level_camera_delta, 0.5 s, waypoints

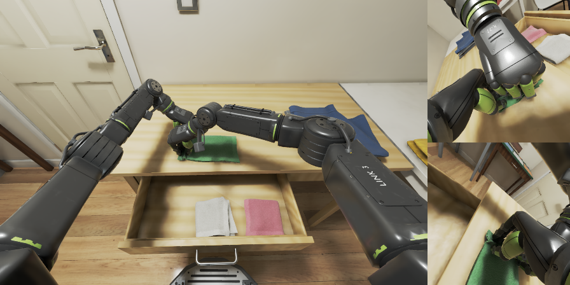R -123 527 411, -4 100 8, -99 -5 10, 12, tips 14 23 124, 21 50 126, 4 50 126, -13 47 122, -28 50 109. L -107 526 486, 3 100 -8, -99 4 10, 6, tips 16 -29 125, 21 -50 125, 4 -51 126, -13 -47 122, -28 -49 109. Base. Head 0 49. Camera 1347, 0 75 66, 100 0 0

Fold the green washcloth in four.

R502505500500500500488t505543484i497478489m502488494r500500500l500499500 L498505500500500500494t504460482i497520490m501510494r500500500l500500500 B500500500 E500500
